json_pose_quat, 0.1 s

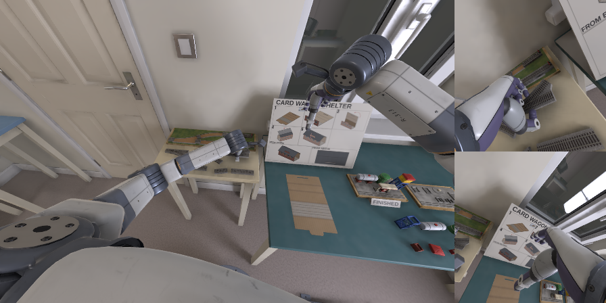R 616 -103 307, 0 0 -100, 100 0 0, 96, tips 15 -12 123, 21 106 124, 4 106 125, -13 107 122, -28 104 102. L 614 131 29, 0 -1 -100, -95 -30 0, 17, tips 17 -24 107, 17 -69 108, 6 -43 68, -10 -40 61, -21 -41 55. Camera 125 23 607, 64 21 -74, 31 -95 0
{"right": {"position": [0.616, -0.103, 0.307], "rotation": [0.001, -0.707, -0.707, -0.001], "gripper": 0.096, "thumb": [0.015, -0.012, 0.123], "index": [0.021, 0.106, 0.124], "middle": [0.004, 0.106, 0.125], "ring": [-0.013, 0.107, 0.122], "little": [-0.028, 0.104, 0.102]}, "left": {"position": [0.614, 0.131, 0.029], "rotation": [0.002, 0.805, -0.593, 0.004], "gripper": 0.017, "thumb": [0.017, -0.024, 0.107], "index": [0.017, -0.069, 0.108], "middle": [0.006, -0.043, 0.068], "ring": [-0.010, -0.040, 0.061], "little": [-0.021, -0.041, 0.055]}}

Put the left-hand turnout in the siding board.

{"right": {"position": [0.616, -0.102, 0.307], "rotation": [0.000, -0.707, -0.708, 0.000]}, "left": {"position": [0.620, 0.188, 0.036], "rotation": [0.007, 0.808, -0.590, 0.003], "gripper": 0.002, "thumb": [0.018, -0.031, 0.104], "index": [0.018, -0.062, 0.105], "middle": [0.006, -0.043, 0.066], "ring": [-0.010, -0.040, 0.059], "little": [-0.021, -0.040, 0.054]}}
